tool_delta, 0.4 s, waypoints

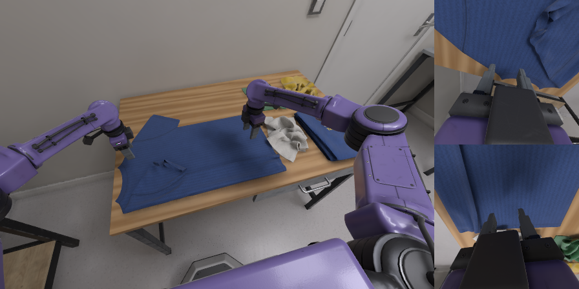R 144 576 522, 0 100 0, -40 1 92, 49. L -360 585 421, 0 100 0, 41 0 -91, 49. Base. Head -14 52. Camera 1488, 0 79 62, 100 0 0

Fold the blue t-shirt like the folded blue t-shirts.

R573545490499501490500 L421494492500500490500 B500500500
